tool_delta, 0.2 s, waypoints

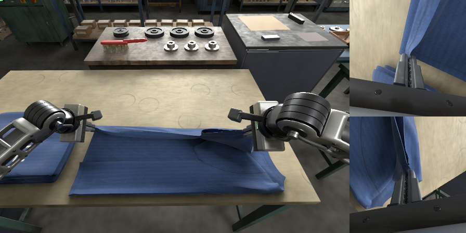R 212 389 280, 0 88 47, 1 -47 88, 3. L -301 471 361, 1 86 51, -1 51 -86, 3. Base. Head 0 49. Camera 1347, 0 75 66, 100 0 0

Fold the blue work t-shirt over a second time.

R500472513500500500497 L500513505504500500497 B500500500
